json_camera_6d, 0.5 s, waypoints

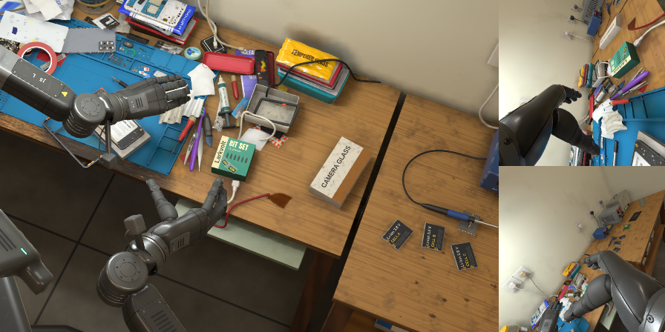R -111 34 1447, -8 -70 71, 99 2 13, 96, tips 15 -12 123, 21 106 124, 4 106 125, -13 107 122, -28 104 102. L -195 -140 1811, 14 -19 97, -97 19 18, 96, tips 15 12 123, 21 -106 124, 4 -106 125, -13 -107 122, -28 -104 102. Camera 1685, 5 -45 -89
{"right": {"position": [-0.111, 0.034, 1.447], "rotation": [0.105, -0.716, -0.690, 0.991, 0.018, 0.132], "gripper": 0.096, "thumb": [0.015, -0.012, 0.123], "index": [0.021, 0.106, 0.124], "middle": [0.004, 0.106, 0.125], "ring": [-0.013, 0.107, 0.122], "little": [-0.028, 0.104, 0.102]}, "left": {"position": [-0.195, -0.140, 1.811], "rotation": [0.217, 0.964, 0.152, -0.966, 0.190, 0.176], "gripper": 0.096, "thumb": [0.015, 0.012, 0.123], "index": [0.021, -0.106, 0.124], "middle": [0.004, -0.106, 0.125], "ring": [-0.013, -0.107, 0.122], "little": [-0.028, -0.104, 0.102]}}

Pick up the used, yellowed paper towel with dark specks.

{"right": {"position": [-0.111, 0.034, 1.447], "rotation": [0.105, -0.715, -0.691, 0.991, 0.017, 0.132], "gripper": 0.096, "thumb": [0.015, -0.012, 0.123], "index": [0.021, 0.106, 0.124], "middle": [0.004, 0.106, 0.125], "ring": [-0.013, 0.107, 0.122], "little": [-0.028, 0.104, 0.102]}, "left": {"position": [-0.189, -0.127, 1.820], "rotation": [0.046, 0.960, 0.276, -0.986, -0.001, 0.168], "gripper": 0.096, "thumb": [0.015, 0.012, 0.123], "index": [0.021, -0.106, 0.124], "middle": [0.004, -0.106, 0.125], "ring": [-0.013, -0.107, 0.122], "little": [-0.028, -0.104, 0.102]}}
